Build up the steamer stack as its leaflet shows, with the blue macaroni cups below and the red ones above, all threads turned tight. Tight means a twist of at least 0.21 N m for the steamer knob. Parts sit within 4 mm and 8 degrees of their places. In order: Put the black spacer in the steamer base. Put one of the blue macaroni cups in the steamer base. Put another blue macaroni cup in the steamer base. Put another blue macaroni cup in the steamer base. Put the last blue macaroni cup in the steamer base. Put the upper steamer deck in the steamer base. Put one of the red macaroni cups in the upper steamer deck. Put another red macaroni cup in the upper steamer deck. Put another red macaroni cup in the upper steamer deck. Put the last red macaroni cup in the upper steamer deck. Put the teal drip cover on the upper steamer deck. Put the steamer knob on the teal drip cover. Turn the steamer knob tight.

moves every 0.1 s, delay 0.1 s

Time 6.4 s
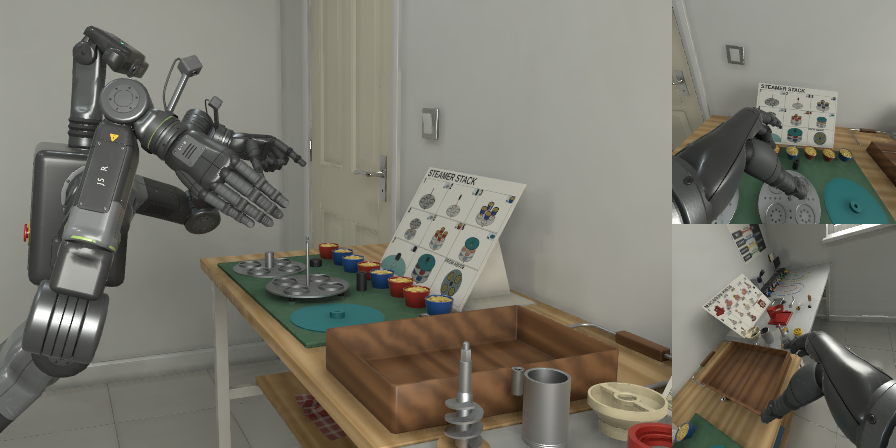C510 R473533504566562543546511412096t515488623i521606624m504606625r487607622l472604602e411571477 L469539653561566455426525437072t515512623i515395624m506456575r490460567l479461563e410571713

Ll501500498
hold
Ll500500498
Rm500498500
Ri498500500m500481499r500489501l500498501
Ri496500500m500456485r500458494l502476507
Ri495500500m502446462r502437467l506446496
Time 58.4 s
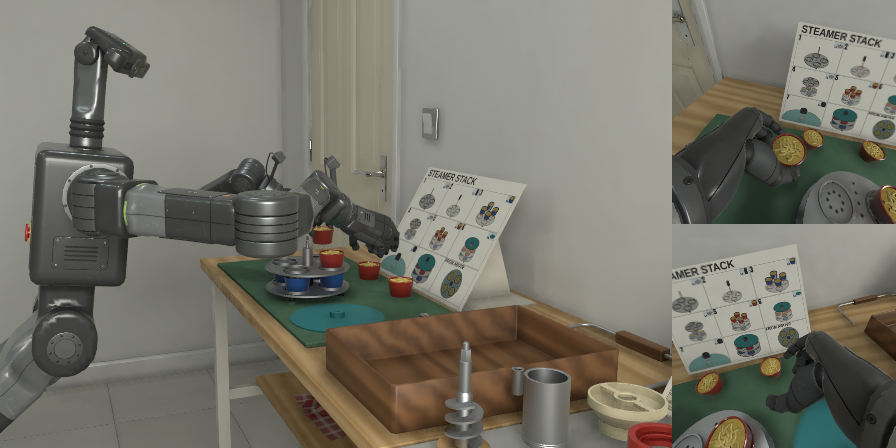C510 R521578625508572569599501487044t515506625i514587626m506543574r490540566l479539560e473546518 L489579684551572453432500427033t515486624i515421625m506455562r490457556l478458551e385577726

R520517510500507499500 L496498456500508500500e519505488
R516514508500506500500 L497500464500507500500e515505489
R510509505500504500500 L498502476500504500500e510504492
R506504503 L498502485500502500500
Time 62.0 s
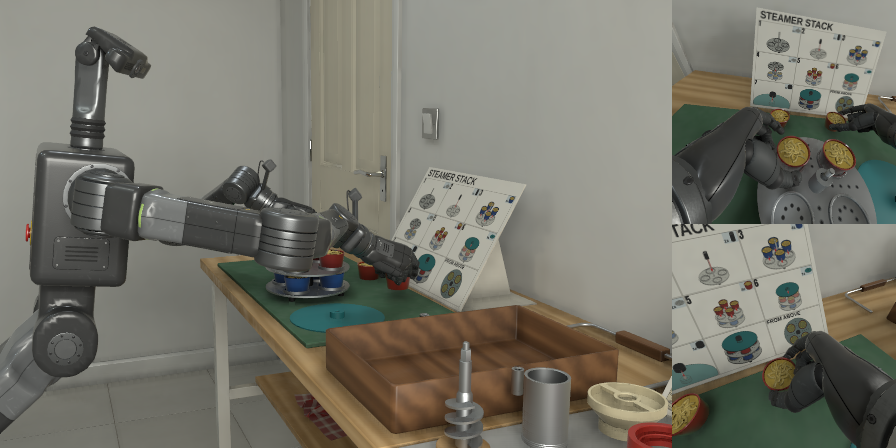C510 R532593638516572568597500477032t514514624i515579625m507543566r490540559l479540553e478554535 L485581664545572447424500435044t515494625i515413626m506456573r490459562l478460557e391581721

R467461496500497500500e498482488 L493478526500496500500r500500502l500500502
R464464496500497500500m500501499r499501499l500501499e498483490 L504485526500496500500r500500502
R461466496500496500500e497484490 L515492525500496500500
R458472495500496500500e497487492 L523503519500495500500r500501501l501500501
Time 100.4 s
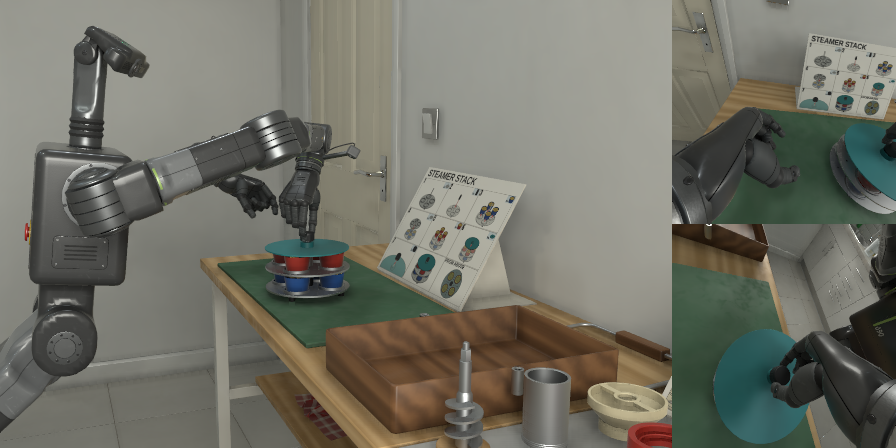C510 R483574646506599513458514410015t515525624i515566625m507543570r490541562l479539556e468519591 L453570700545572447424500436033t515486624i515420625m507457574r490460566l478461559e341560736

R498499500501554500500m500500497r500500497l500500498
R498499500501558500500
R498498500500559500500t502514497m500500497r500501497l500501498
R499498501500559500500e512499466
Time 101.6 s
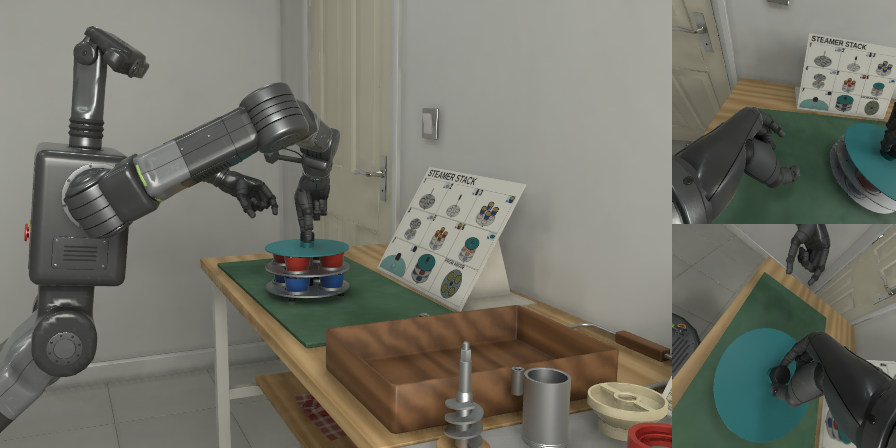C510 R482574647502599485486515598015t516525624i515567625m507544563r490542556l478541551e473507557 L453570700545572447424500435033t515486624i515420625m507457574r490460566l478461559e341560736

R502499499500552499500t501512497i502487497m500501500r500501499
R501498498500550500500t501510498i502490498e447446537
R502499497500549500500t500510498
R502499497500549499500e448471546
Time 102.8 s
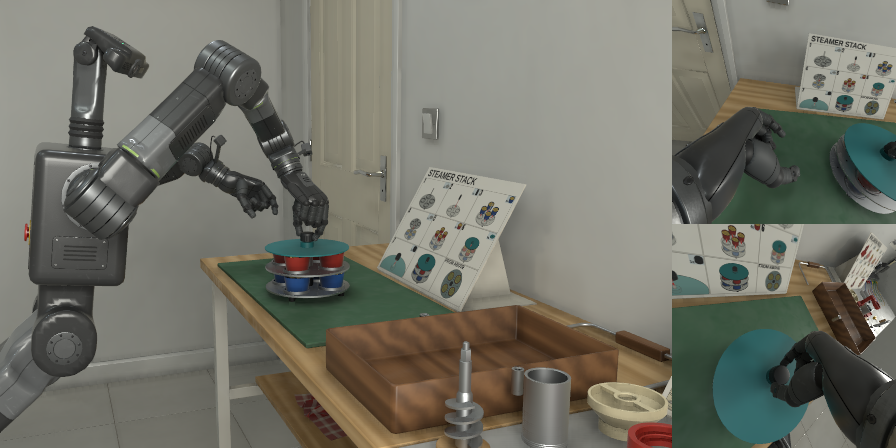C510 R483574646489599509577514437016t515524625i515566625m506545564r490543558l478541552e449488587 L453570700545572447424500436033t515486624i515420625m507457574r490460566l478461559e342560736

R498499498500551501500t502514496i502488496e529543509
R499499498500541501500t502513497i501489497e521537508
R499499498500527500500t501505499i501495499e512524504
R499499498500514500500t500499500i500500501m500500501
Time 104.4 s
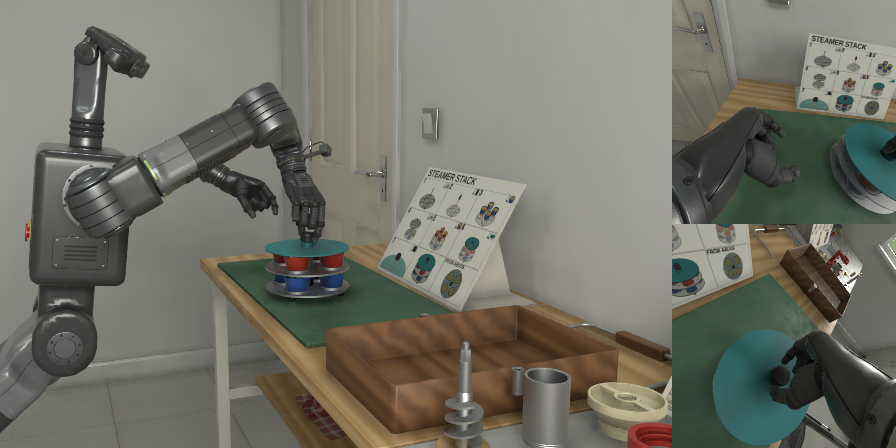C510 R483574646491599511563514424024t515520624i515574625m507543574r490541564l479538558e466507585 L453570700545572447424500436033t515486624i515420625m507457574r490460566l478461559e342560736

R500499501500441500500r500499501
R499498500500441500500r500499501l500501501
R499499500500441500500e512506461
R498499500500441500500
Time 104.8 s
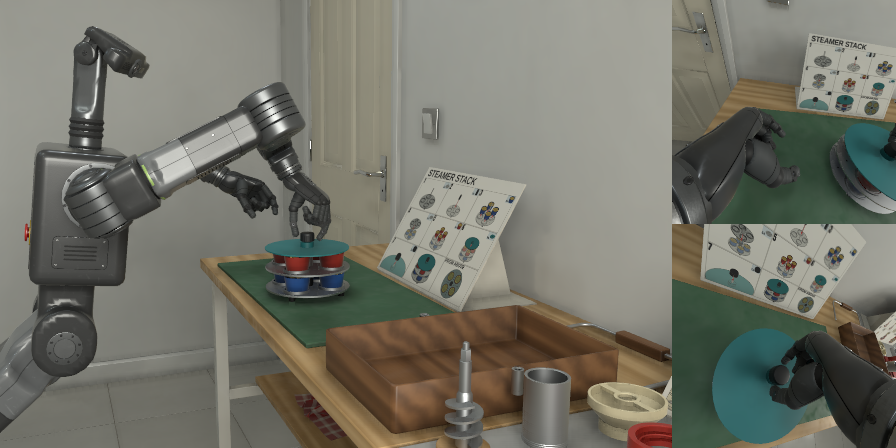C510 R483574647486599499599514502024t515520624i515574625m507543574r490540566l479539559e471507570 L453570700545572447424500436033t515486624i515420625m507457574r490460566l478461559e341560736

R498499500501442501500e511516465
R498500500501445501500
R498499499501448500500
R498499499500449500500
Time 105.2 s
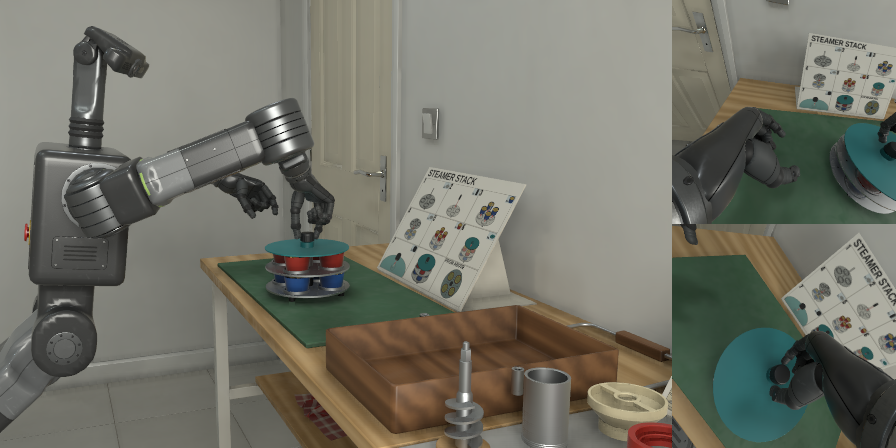C510 R483574647492599489564514576024t515520624i515574625m507543574r490540566l478539560e475513556 L453570700545572447424500436033t515486624i515420625m507457574r490460566l478461559e341560736

R499499499500451501500
R499500499500451501500
R499500498501450500500
R498499497501449500500
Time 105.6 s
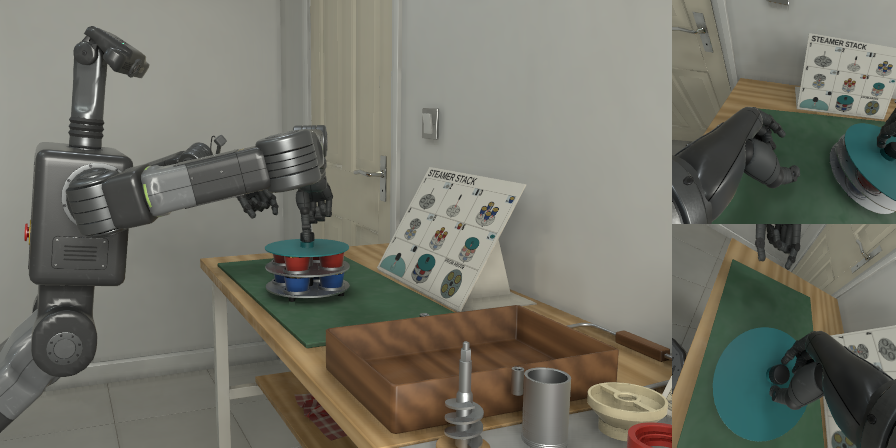C510 R483574647501599485495515599024t515520624i515574625m507543574r490540566l478539560e479525552 L453570700545572447424500435033t515486624i515420625m507457574r490460566l478461559e341560736

R498499497500447500500
R498499498500444500500e500514535
R498499498500442500500
R499499497500441500500e493502543
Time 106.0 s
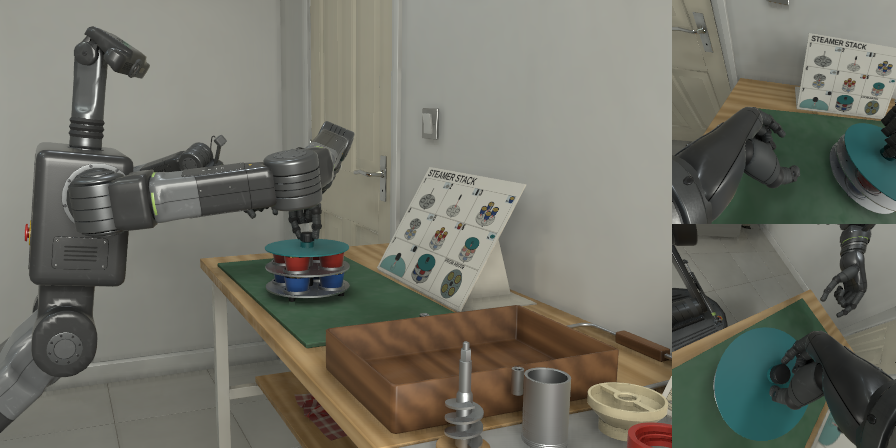C510 R483574646511599491425514564024t515520624i515574625m507543574r490540566l478539560e480534562 L453570700545572447424500436033t515486624i515420625m507457574r490460566l478461559e341560736

R499500497500440500500
R500499497500441499500e487489543
R500499497499440499500e483475539
R501498497499440499500e481470534
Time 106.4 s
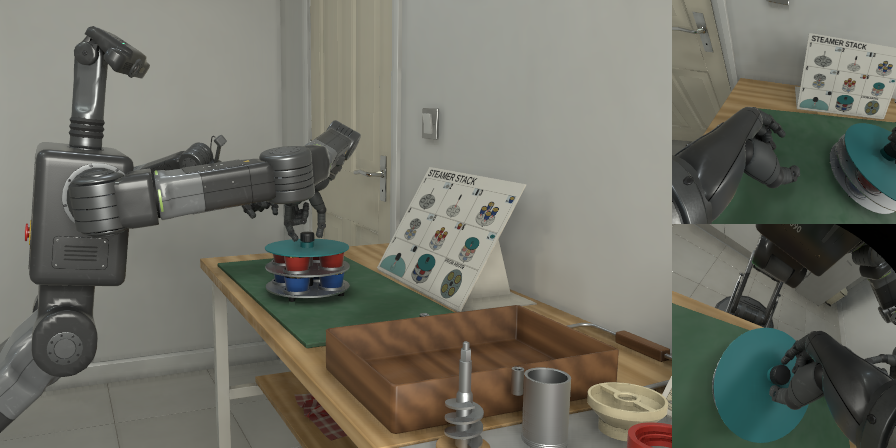C510 R483574646513599504403513482024t515520624i515574625m507543574r490540566l478539560e476534579 L453570700545572447424500436033t515486624i515420625m507457574r490460566l478461559e341560736

R501498497500441499500e482471525
R502498497500443499500t500504500i500496500e484473519
R502499497499452499500t500505500i500495500
R500499497499464499500t500505500i500495500
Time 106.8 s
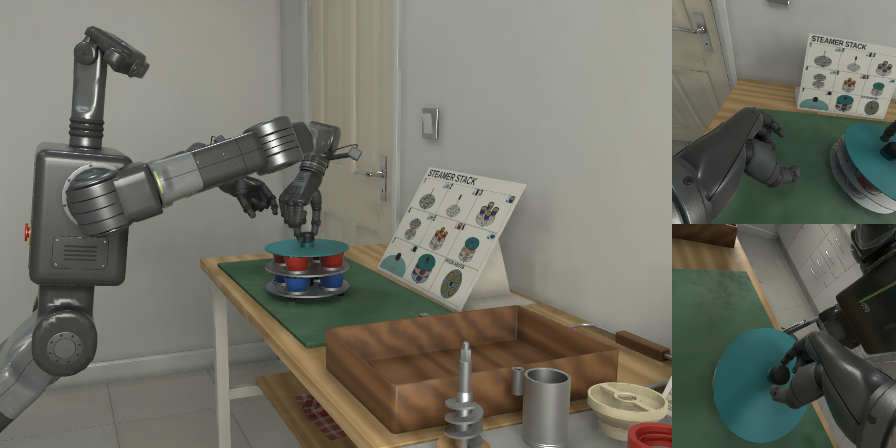C510 R483574646506599513451514414021t515522624i515572625m507543574r490540566l478539560e469521590 L453570700545572447424500436033t515486624i515420625m507457574r490460566l478461559e341560736

R499500498500480499500t500504500i500495500
Ri500497499
Rt500508498i501493498m500500498r500500498l500500498
Rt500514497i502489497m500500497r500500497l501500497
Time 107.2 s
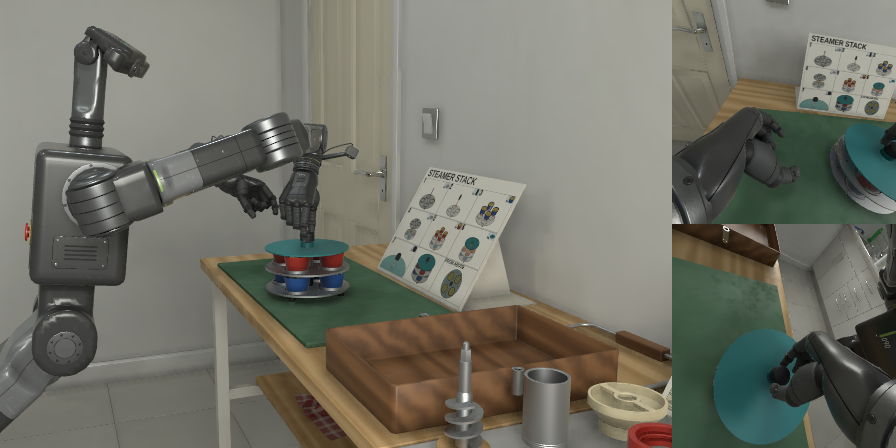C510 R483574646503599514474514404017t516523625i515567625m507543574r490540566l478539559e469520590 L453570700545572447424500436033t515486624i515420625m507457574r490460566l478461559e341560736

R499498499500503500500t500514496i502489497m500500497r500500497
R500498499500515500500t499515496i501488497m500500497r500500497l501501498e498500503
R499499499500529500500m500500497r500500497l501500498
R498498499500543500500t501514497m500500497r500500497l500500498
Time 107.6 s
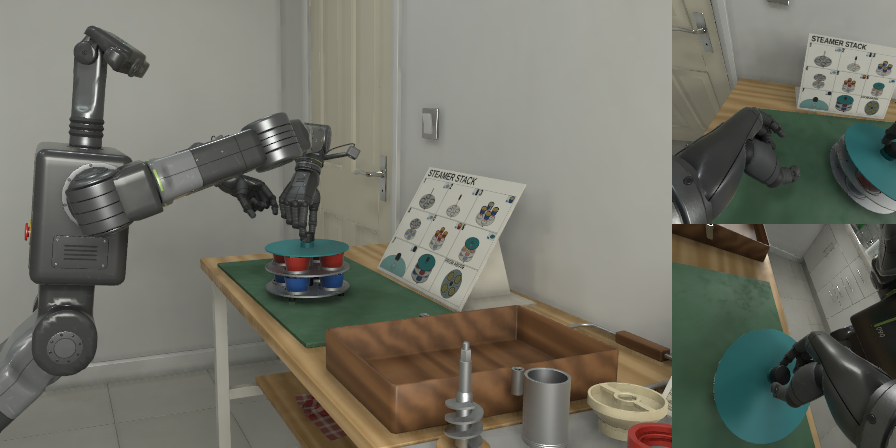C510 R483574646506599513459514410015t515525624i516567625m507543570r490540562l479540556e468520591 L453570700545572447424500436033t515486624i515420625m507457574r490460566l478461559e341559736

R498499500501552500500i502487497m500500497r500500497l500500498e507507489
R498499500501555500500
R498498500500555500500t502513497m500500497r500501497l500501498
R499499500500556500500
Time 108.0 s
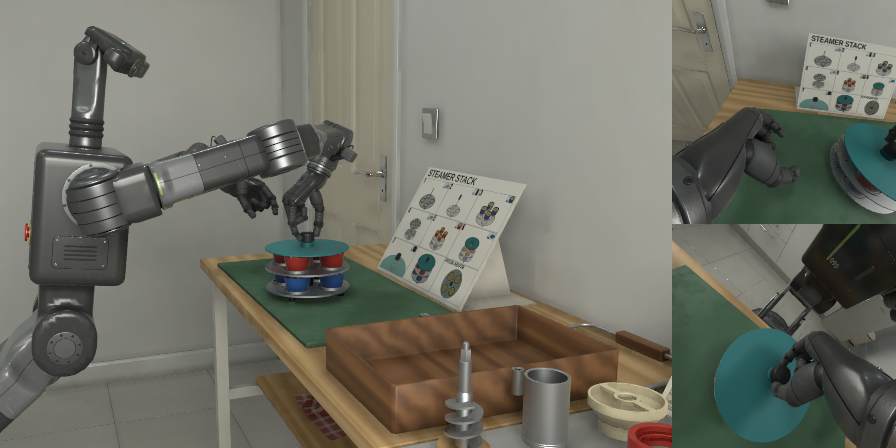C510 R483574646513599505408514463014t515526624i516567625m507543566r490540559l479540554e471522586 L453570700545572447424500436033t515486624i515420625m507457574r490460566l478461559e341560736

R499499501501556500500e511495463
R500499501501556500500t502513497i501486496m500501498r499501499l500501499
R500499500501556500500e505485460
R501499500501556500500
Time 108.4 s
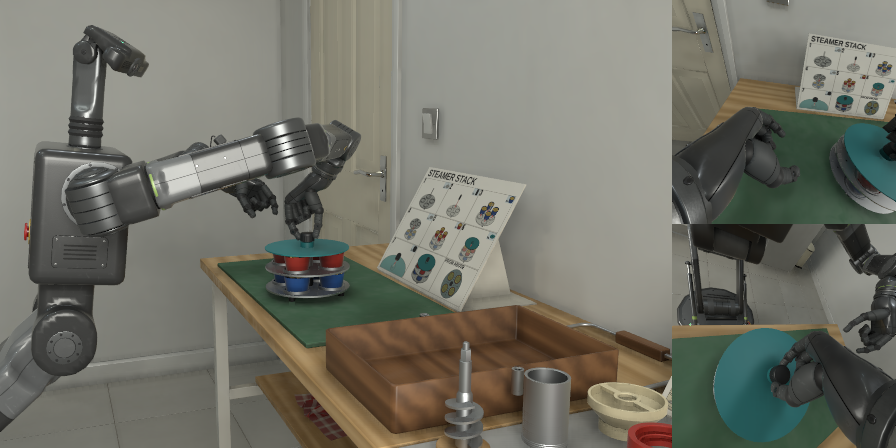C510 R482574646513599494411514544015t516525624i516567625m507544563r490541557l478541552e476521572 L453570700545572447424500436033t515486624i515420625m507457574r490460566l478461559e341559736

R501499500500556499500r500502499l500500499e495475467
R502499500500557499500e489467475
R502499500501555499500e482459486
R502499499501553499500
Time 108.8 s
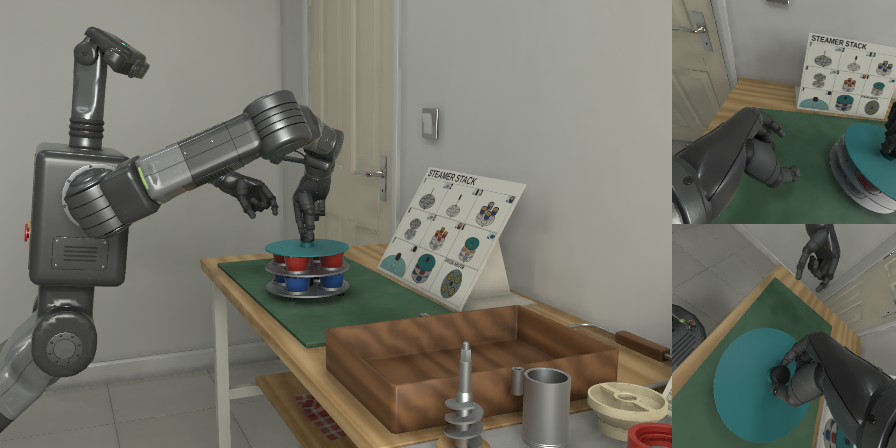C510 R482574647504599486474515596015t516525624i516567625m507544563r490543556l478542551e474510558 L453570700545572447424500436033t515486624i515420625m507457574r490460566l478461559e341560736

R501499499501552500500e464447514
R502499499500552500500
R502499498500552500500e442448546
R502499498500551499500
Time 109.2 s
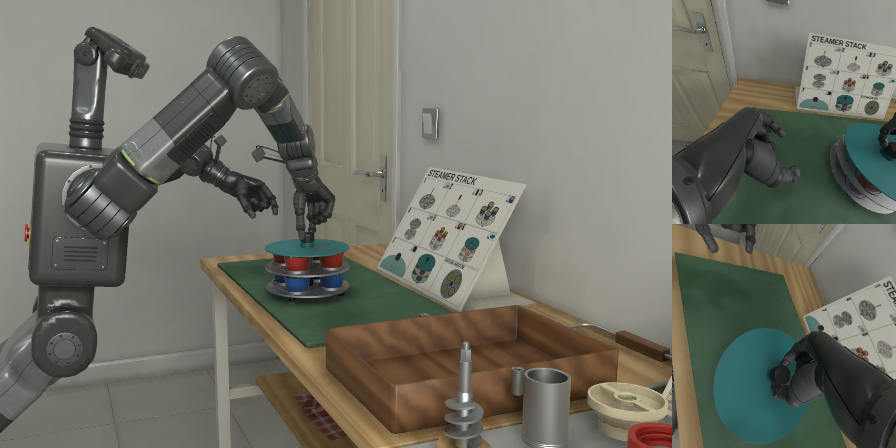C510 R483574647493599487549514586015t516525624i516566625m507544563r490543556l478542551e459489563 L453570700545572447424500436033t515486624i515420625m507457574r490460566l478461559e341560736

R502499497500549499500e456479542
R501499497500549500500e478495528
R501499496500552500500e495505521 L501498497500500500500
R501499496500555500500e509514517
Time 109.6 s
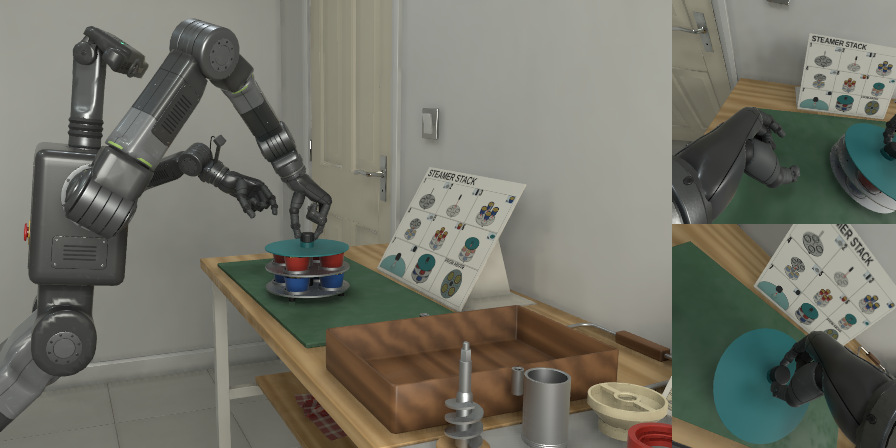C510 R483574647486599496595514529015t516525624i516566625m507544563r490543556l478542551e441478580 L452570700545572447424500436033t515486624i515420625m507457574r490460566l478461559e342560736

R500499497500555500500e521522514
R500499497500556500500e529530513 L500499499
R499499497500556500500e533536512
R499499497500552500500e532539511
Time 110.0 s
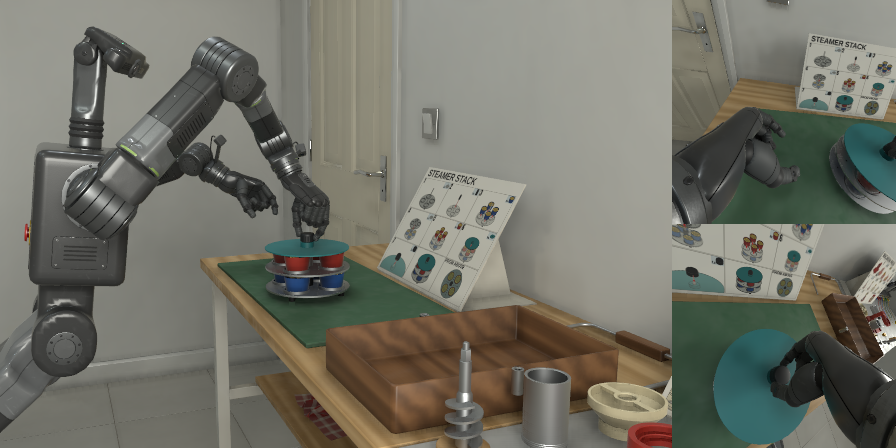C510 R483574647488599507585514449015t516525624i516566625m507544563r490543556l478542551e448486586 L453570700545572447424500436033t515486624i515420625m507457574r490460566l478461559e342560736

R499499497499543501500e525535508
R498499497499531501500t502508498i501493498e517527506
R498499497500518500500t500501500i500499500
R499499498500508500500t500499500i500501500e505509501
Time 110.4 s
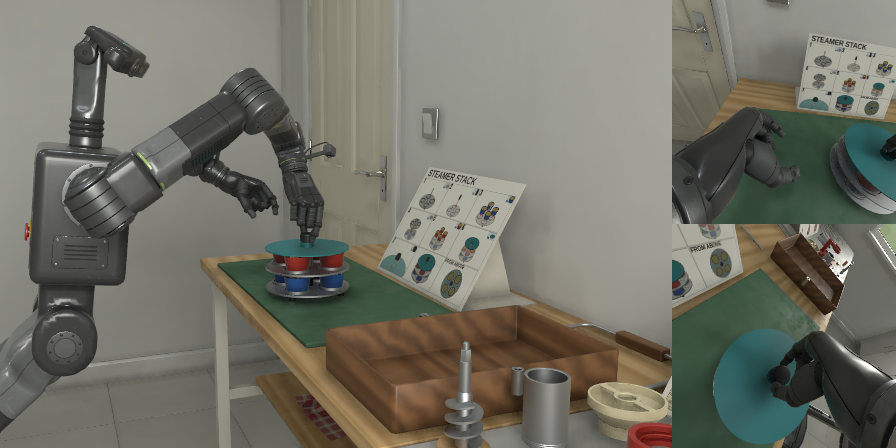C510 R483574646493599512544514411016t516525624i516567625m507544563r490543556l478542551e460500589 L453570700545572447424500435033t515486624i515420625m507457574r490460566l478461559e341560736

Rt500499500i500502500
Rt500498500i500502500
Rt500498500i500502500
Rt500497500i500503500
Ri500503500m500499503r500498502l500499502
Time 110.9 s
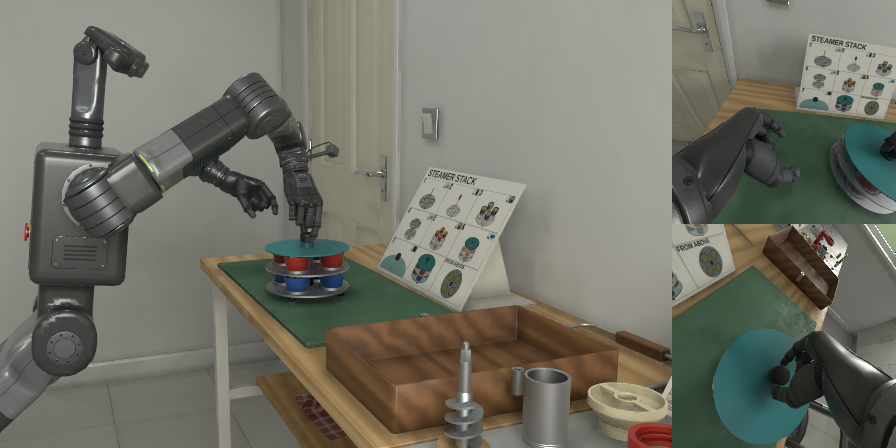C510 R483574646494599512540514409020t515521625i515570625m507544563r490543556l478542551e461503589 L453570700545572447424500436033t515486624i515420625m507457574r490460566l478461559e341560736

Rt500499500i500503500m500499506r500499504l500499503
R499499499500494500500m500500506r500498507l501497504e503503498
R500499499500481500500m500500506l501499505e507503490
R501499499500466500500m499500505r500500504
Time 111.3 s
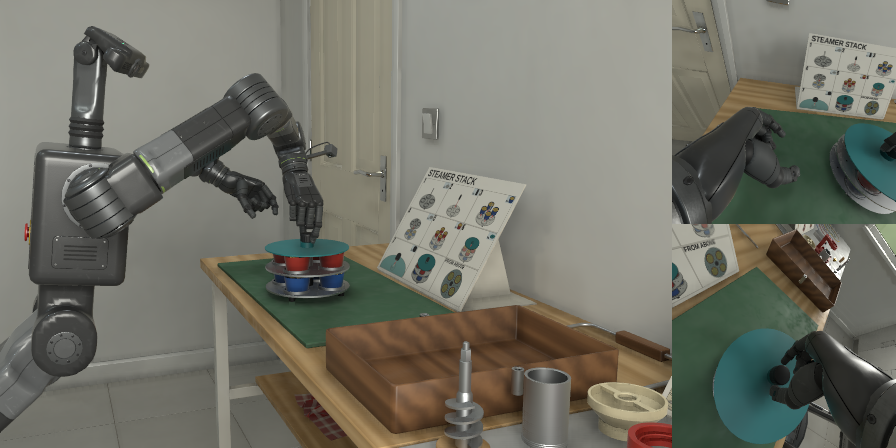C510 R483574646493599512547514413023t515520625i515573625m507544569r490541561l478539555e461503589 L453570700545572447424500436033t515486624i515420625m507457574r490460566l478461559e342560736

R500499499501453500500m499500504r500500502l501500503
R499499500501446500500r500500502l500500502
R499498501500444500500l500500502e510497467
R499498501500445500500r500499501
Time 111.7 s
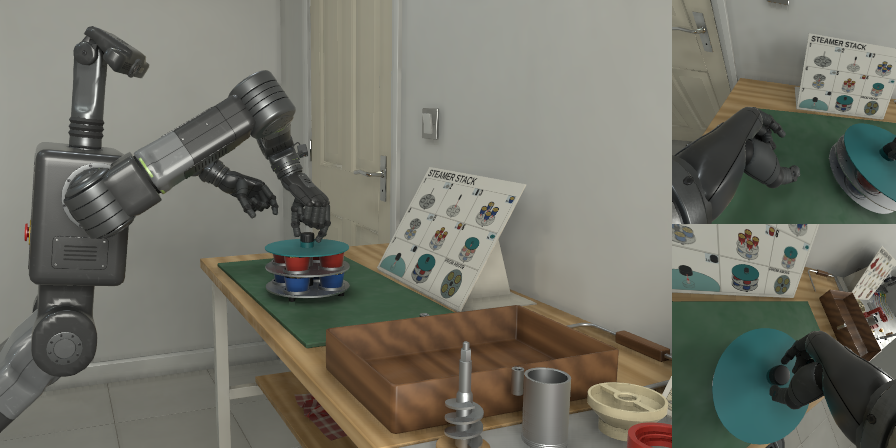C510 R483574647486599504593514465023t515520625i516574625m506543573r490541565l478539559e466502578 L453570700545572447424500436033t515486624i515420625m507457574r490460566l478461559e342560736

R499499500501445500500r500499501e512506463
R499500500501444500500
R498499500500444500500
R498499500500445500500e513522470
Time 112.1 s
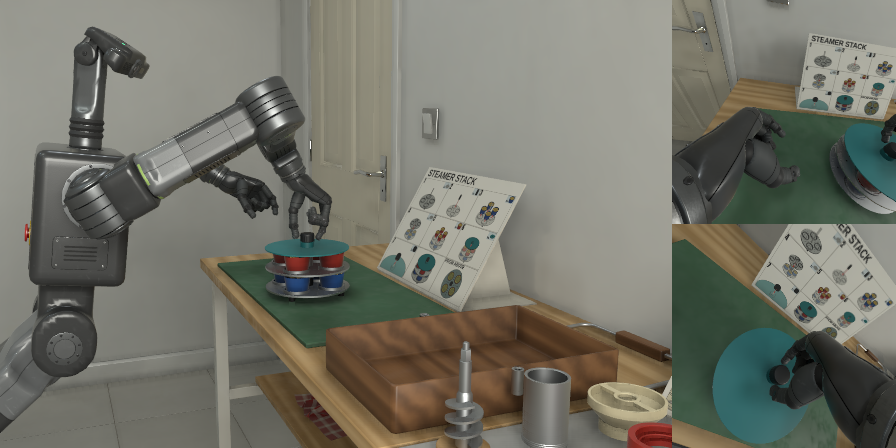C510 R483574647488599492588514546023t515520625i516574625m506543574r490540566l478539560e471505563 L453570700545572447424500436033t515486624i515420625m507457574r490460566l478461559e342560736

R498499499501448501500
R498499499501451501500
R499500499501452500500
R499500498500451500500
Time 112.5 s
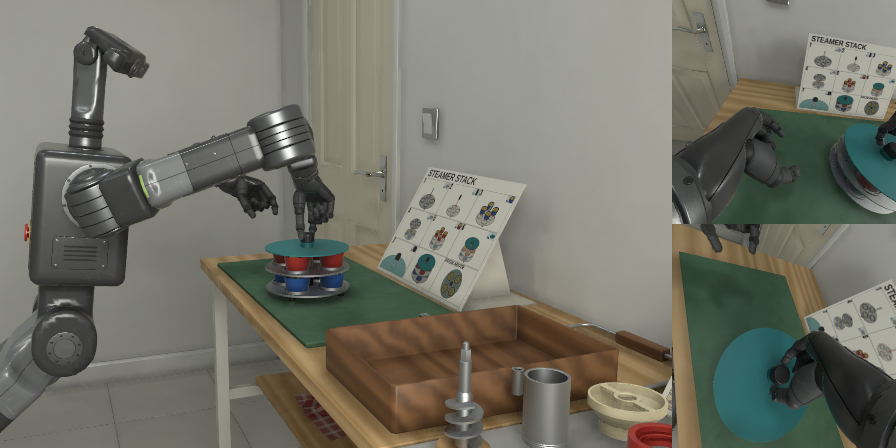C510 R483574647496599486530514594023t515520625i516574625m506543574r490540566l478539560e476515552 L453570700545572447424500435033t515486624i515420625m507457574r490460566l478461559e341560736

R499499498500451500500
R498499498500450501500
R498499497500448500500
R498499497500445500500e500514531
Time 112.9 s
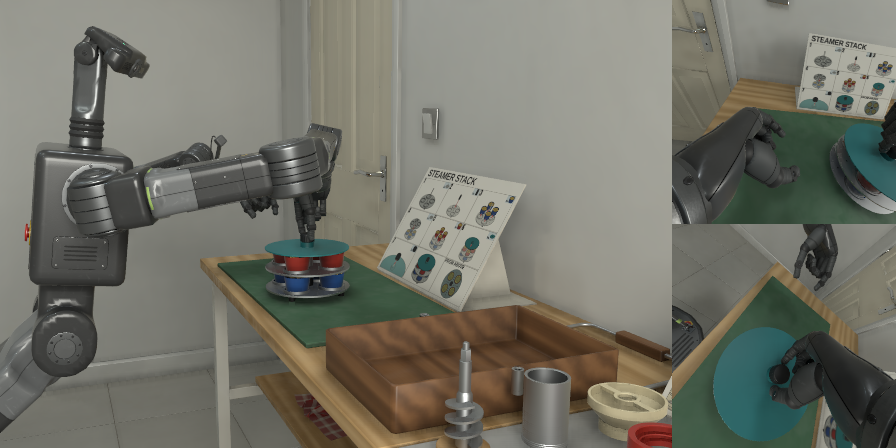C510 R483574647506599487458514590023t515520625i516574625m506543574r490540566l478539560e480528555 L453570700545572447424500435033t515486624i515420625m507457574r490460566l478461559e341560736

R499499498500443500500
R499499498500443500500
R499500497500444500500e491501542
R500499497500444500500
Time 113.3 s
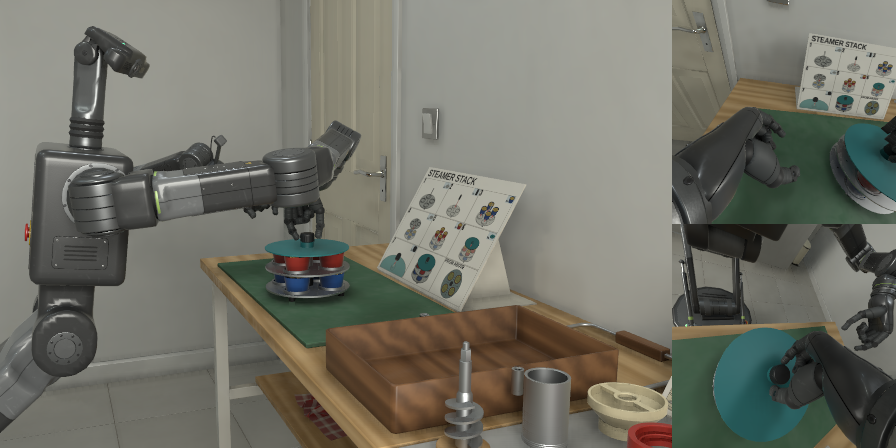C510 R483574646513599497405513528023t515520625i516574625m506543574r490540566l478539560e479534570 L453570700545572447424500435033t515486624i515420625m507457574r490460566l478461559e341560736

R500499497499444499500e485485538
R500500497499444499500e483475533
R501498497500443499500e483473527
R501498498500443499500t500501500e483473521
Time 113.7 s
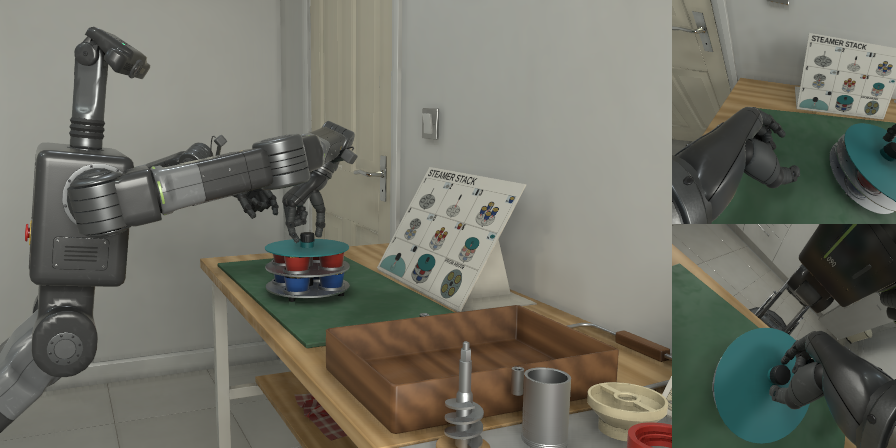C510 R483574646511599508416514447023t515520625i516574625m506543574r490540566l478539560e473528586 L453570700545572447424500436033t515486624i515420625m507457574r490460566l478461559e341560736

R501498498500450499500t500505500i500496500e488480513
R501499498500459499500t500505500
R500500498500474499500t500505500i500496500
R499499498500489499500t499500500i499496500
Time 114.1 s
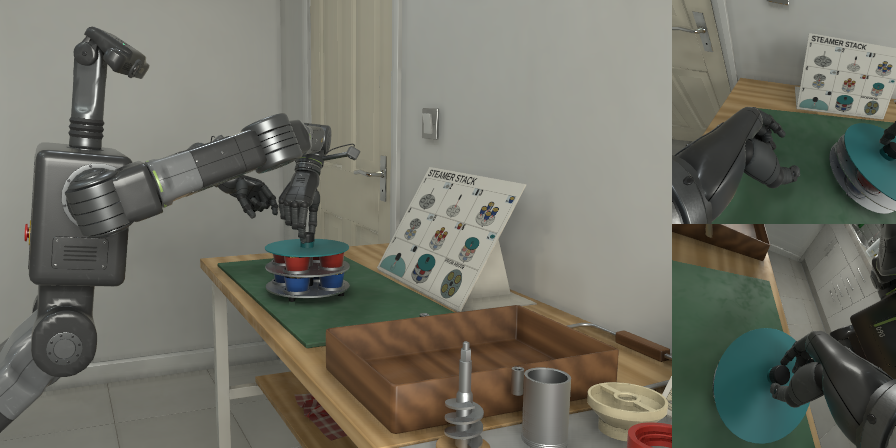C510 R483574646504599514469514406018t515523625i516571625m506543574r490540566l478539560e469520591 L453570700545572447424500436033t515486624i515420625m507457574r490460566l478461559e342560736

Rt499501500i499498500
R499499499500500500500t500506499i500496499
Rt500513497i501491498m500500497r500500497l501500498
Rt500512497
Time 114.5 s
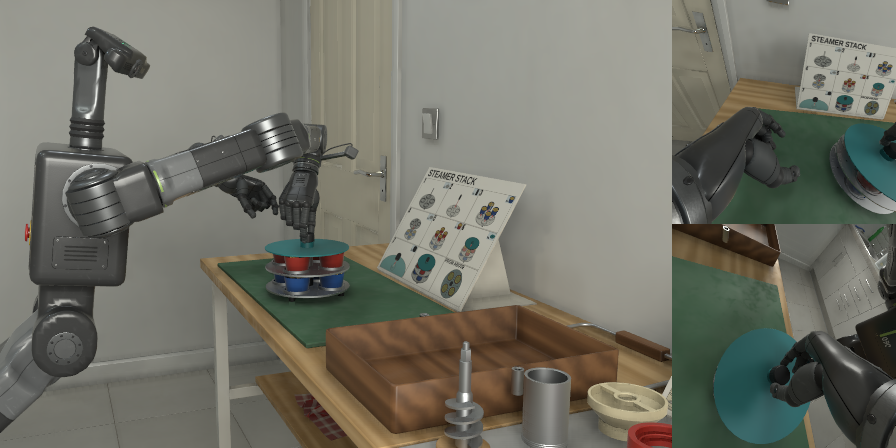C510 R483574646504599514474514405016t516524625i515568625m506543573r490540566l478539559e469520590 L453570700545572447424500436033t515486624i515420625m507457574r490460566l478461559e342560736

R500498499500509500500t500512497i501490498m500500497r500500497l501500497e498499504
R499498499500523500500t500513497i501489497m500500497r500500497
R498498499500538500500m500500497r500500497l501500498
R498499499501550500500m500500497r500500497l500500498
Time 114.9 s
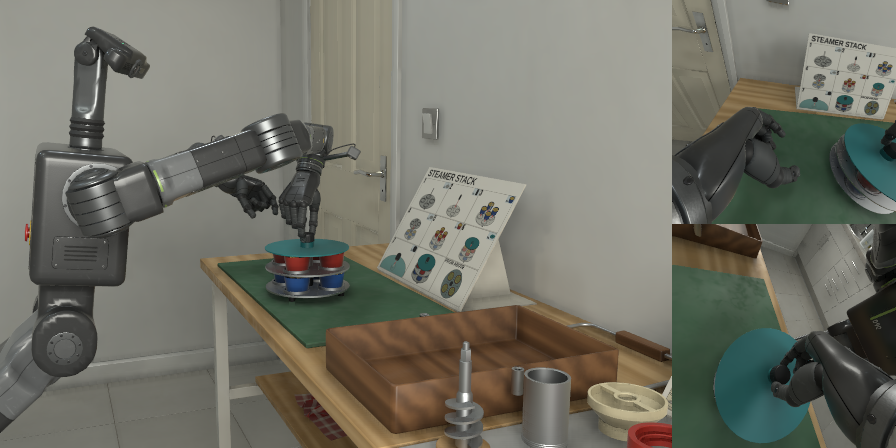C510 R483574646507599512452514413015t515526624i515568625m506544569r490540562l479539556e468520591 L453570700545572447424500436033t515486624i515420625m507457574r490460566l478461559e342560736

R498499499501557500500t502513497i502488497m501500497r500500497l500500498e509503483
R498499500500559500500m501500497l500500498
R498498500500558500500t502514496i502486496m500500497r500501498l500501498
R499499500501559500500t502516496i502485496m500501498l500501498
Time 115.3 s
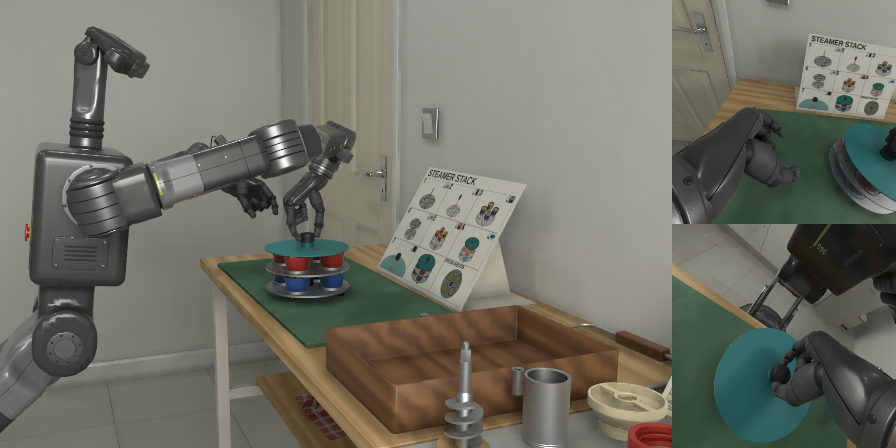C510 R483574646514599503403514478015t515526624i516568625m507544565r490540559l479540553e472522585 L453570700545572447424500436033t515486624i515420625m507457574r490460566l478461559e341560736

R500499500501559500500i501484496m500501498r500501499e510493458
R500498500501558500500t502518495i502483495m500501499r500501499l500501499
R500498500501559500500i502482495l500501499e500480460
R501499501501559499500r499501499
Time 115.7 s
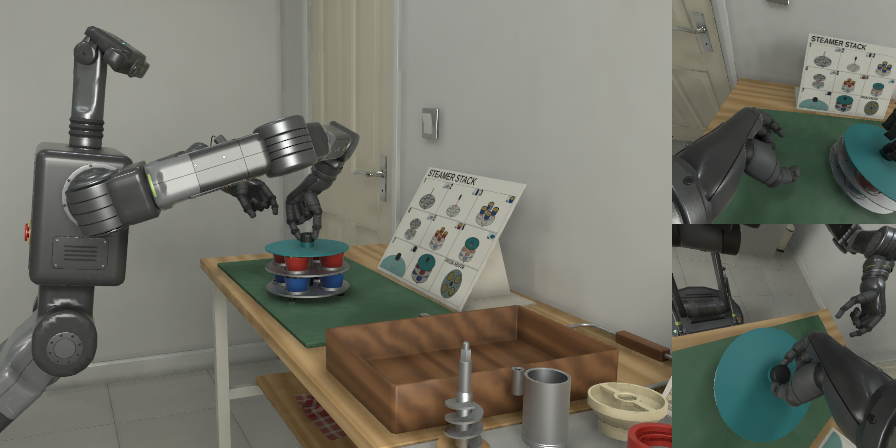C510 R482574646511599491422514561015t515526624i516568625m507545563r490541557l478541552e477520567 L453570700545572447424500436033t515486624i515420625m507457574r490460566l478461559e341560736

R501499500501557499500r499501499e489467473
R501498500501555499500
R501499500500553500500e474452499
R501499499500552500500
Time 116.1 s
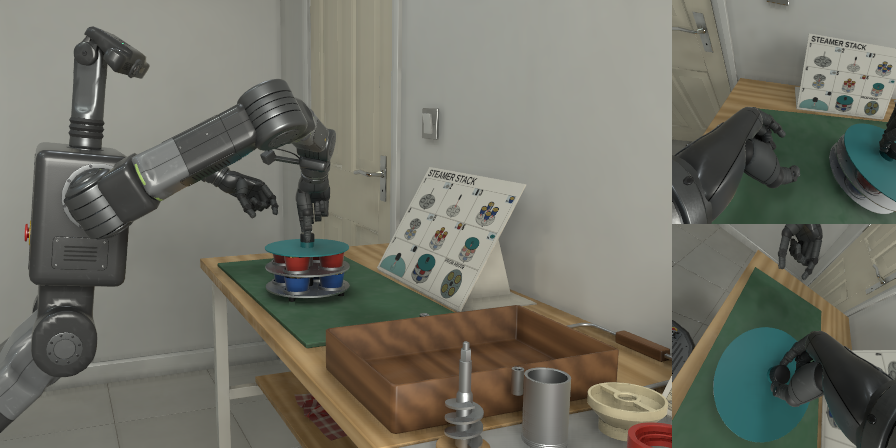C510 R482574647501599486494514599015t516526624i516567625m507545563r490542556l478541551e472506556 L453570700545572447424500436033t515486624i515420625m507457574r490460566l478461559e341560736

R501499499500552500500e454444529
R501499499500552500500
R501498498500553499500
R502499497500552499500e451477546
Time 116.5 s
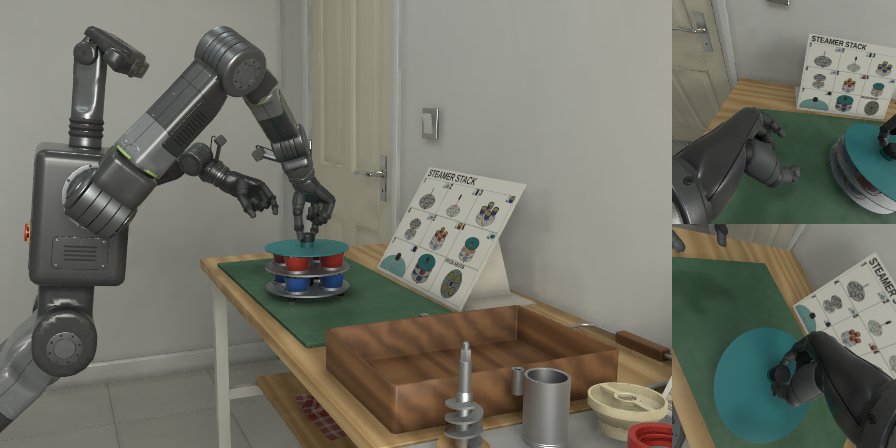C510 R483574647490599489565515575015t516526624i516567625m507545563r490542556l478541551e454484567 L453570700545572447424500436033t515486624i515420625m507457574r490460566l478461559e341560736

R501499497500551500500e472493533
R501499497500551500500e494505522
R501499497500555500500e510514518
R500499497500558500500e522523516
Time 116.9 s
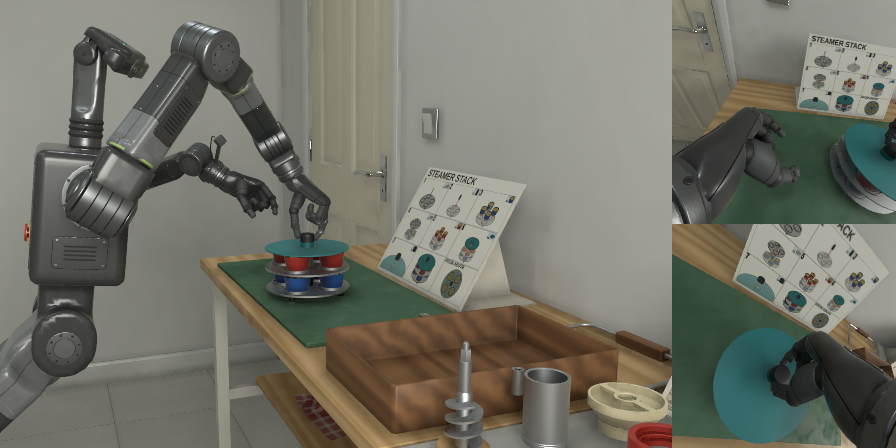C510 R483574647486599499599514507015t516526624i516567625m507545563r490542556l478541551e441479582 L453570700545572447424500436033t515486624i515420625m507457574r490460566l478461559e342560736

R500499497500559500500e530531514
R500499497500559500500e534539514
R499499497500558500500e534544512
R499499497500553501500e530544510
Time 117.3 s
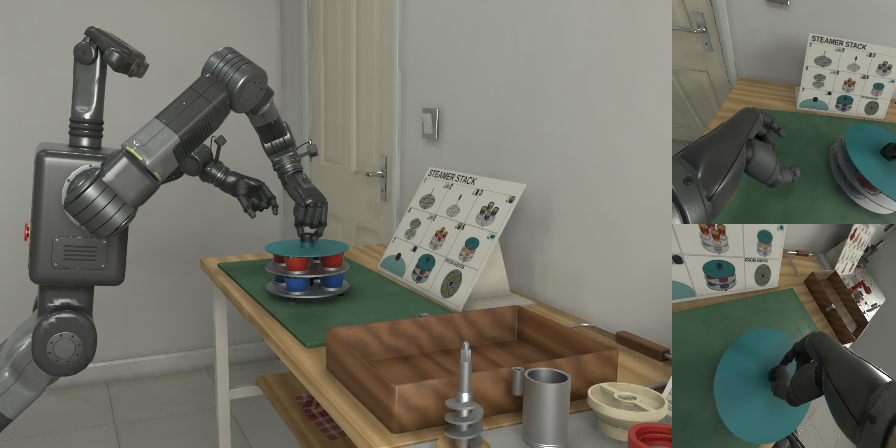C510 R483574647491599510568514428015t515526624i516567625m507545563r490542556l478541551e452491588 L453570700545572447424500435033t515486624i515420625m507457574r490460566l478461559e342560736

R499499497500544501500e524539507
R498499497500532500500t502509498i501491498e517530505
R499499497500518500500t501500500i500500501
R499499498500508501500t500499500i500501500
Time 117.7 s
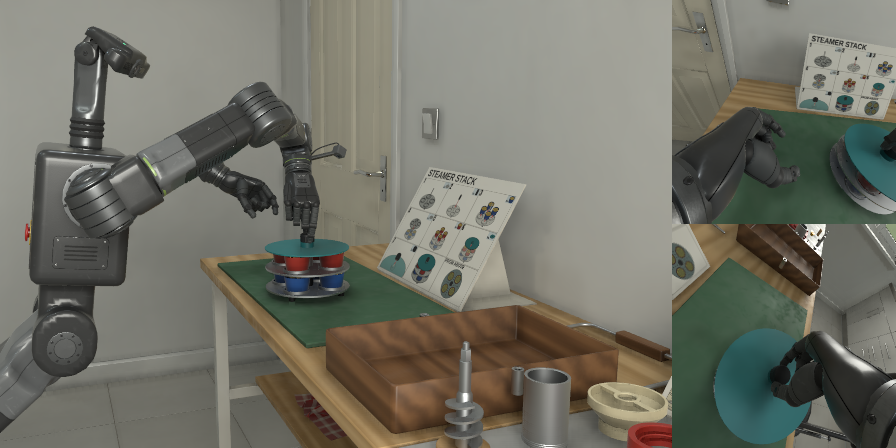C510 R483574646498599514517514402016t515525624i516567625m507545563r490542556l478541551e463507590 L453570700545572447424500435033t515486624i515420625m507457574r490460566l478461559e342560736

Rt500499500i500502500
R499498499500491500500t501499500i500502500e505506496
R500496499500473500500t501498500i500503500
R501493499501457500500t500497500i500504500m500499504r500500503l500499501
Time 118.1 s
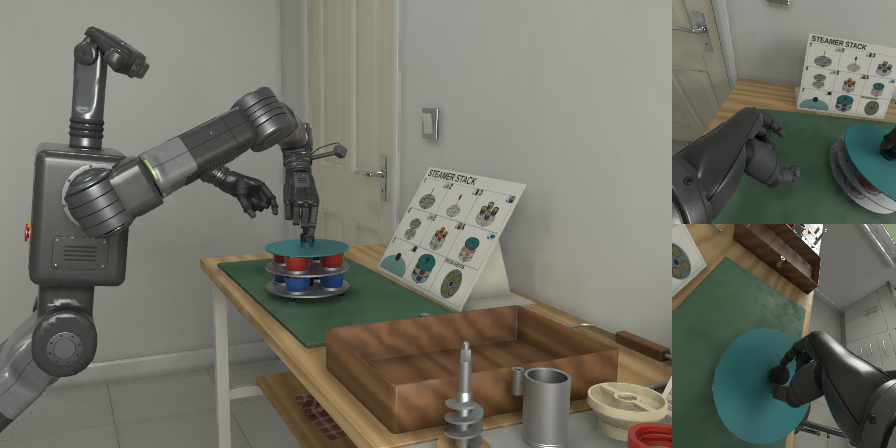C510 R483574646496599513524514404019t515523625i516570626m507545563r490542556l478541551e464509590 L453570700545572447424500436033t515486624i515420625m507457574r490460566l478461559e342560736

R501489500501447500500m500499506r500499504l501498505
R500489500500447500500m500500506r500498507l500499504
R499490500500453500500m500500506
R499492500500466500500i499500500m500500505r500500504l500500502
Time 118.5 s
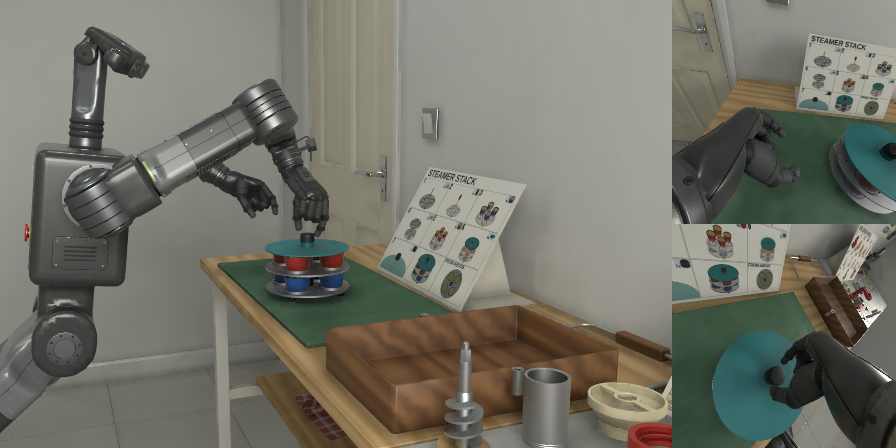C510 R483570646488599507583514446023t515520625i516573626m507544569r490540562l478540555e467505580 L453570700545572447424500436033t515486624i515420625m507457574r490460566l478461559e342560736

R500496500500484499500r500500502
Rm500500502r500500502
R499499499l501500502
hold
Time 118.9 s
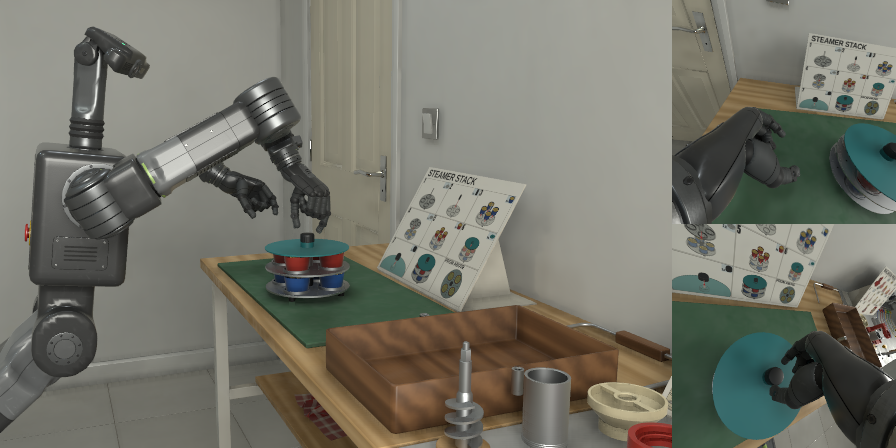C510 R483569647487599504593513466023t515520625i515574626m507544574r490540565l478540557e468505575 L453570700545572447424500436033t515486624i515420625m507457574r490460566l478461559e342560736

hold
Rl500500501
Rt500497501i501505501m499500505
Rt500487501i502513501m499505523
Rt500476500i505523500m498528543
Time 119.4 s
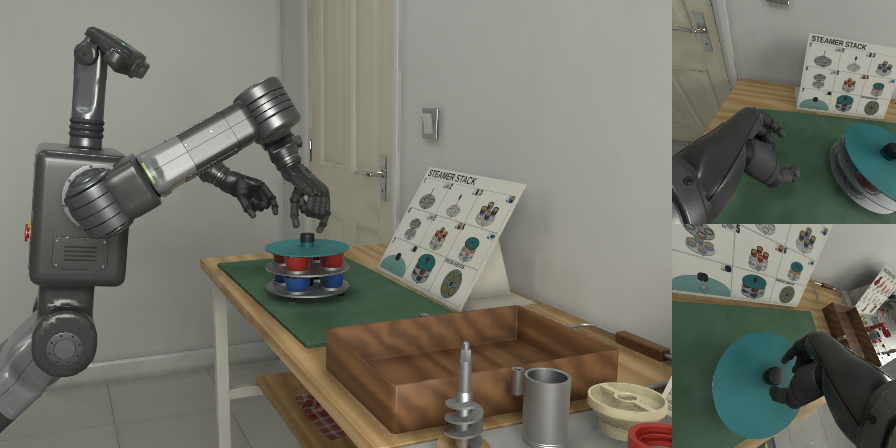C510 R483569647487599504593513466027t515518625i515577627m506543578r490540566l478540559e468505575 L453570700545572447424500436033t515486624i515420625m507457574r490460566l478461559e342560736

Rt500474498i506525498m497551542
Rt500481497i506515498m499551524
Ri504508498m503535506
Rm503516500
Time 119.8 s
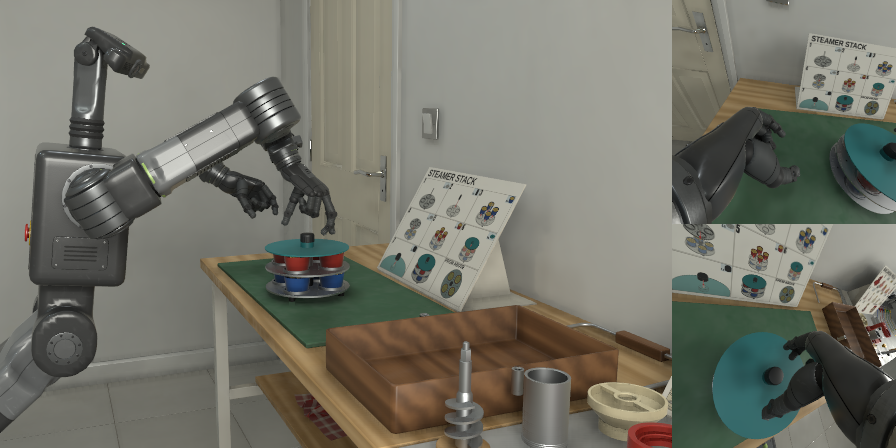C510 R483569647487599504593513466095t515490624i522603625m504596626r490540566l478540559e468505575 L453570700545572447424500436033t515486624i515420625m507457574r490460566l478461559e342560736

hold
hold
R499501498500497500500t500507501i500498501m500497500
R499503499500494498500t500513501i500492501m500491500
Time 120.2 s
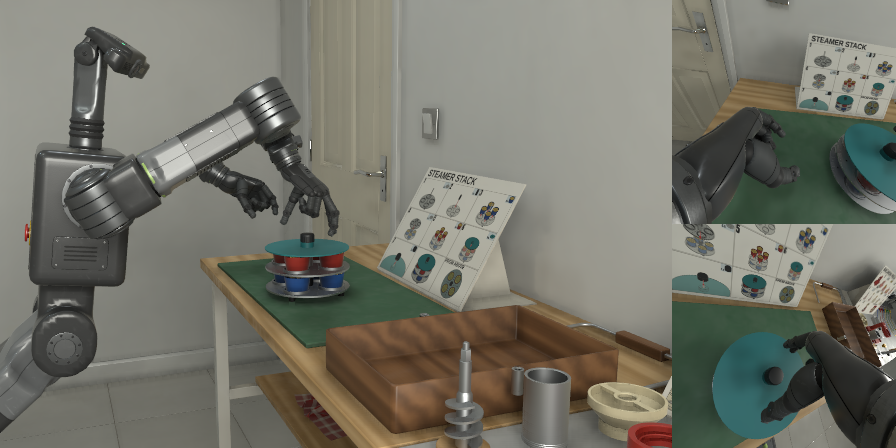C510 R483569647487599504593513466096t515488623i524606624m506606625r490540566l478540559e468505575 L453570700545572447424500436033t515486624i515420625m507457574r490460566l478461559e342560736

R499505499500490496500t500516501i500488501m500488500
R499507499499486495500t500513500i500491500m500488500
R498508498499485495500t500513500i500495498m500488500
R498507498499487496500t500514500i500493499m500488500
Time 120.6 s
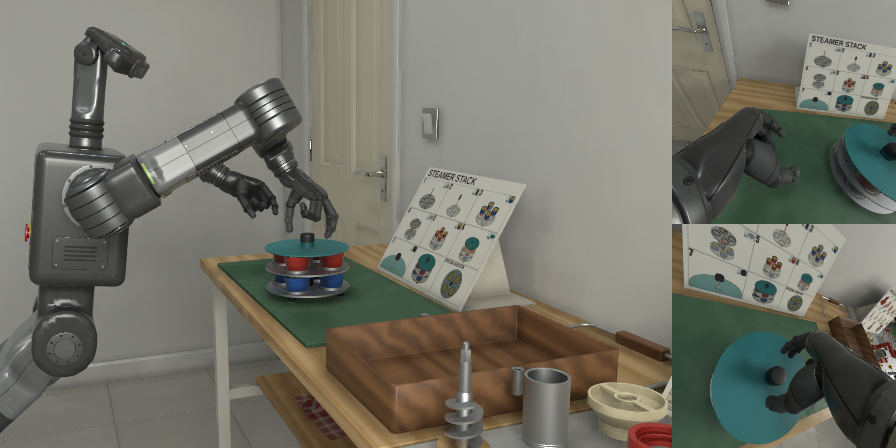C510 R483572647492600501598508483070t515506624i523592626m506592625r490540566l478540559e469505573 L453570700545572447424500436033t515486624i515420625m507457574r490460566l478461559e342560736

R499504499500491497500t500514500i500490500m500488500
R500502499500495498500t500511500i500488500m500488500
Rt500509500i500488500m500488500
Rt500508500i500488500m500488500
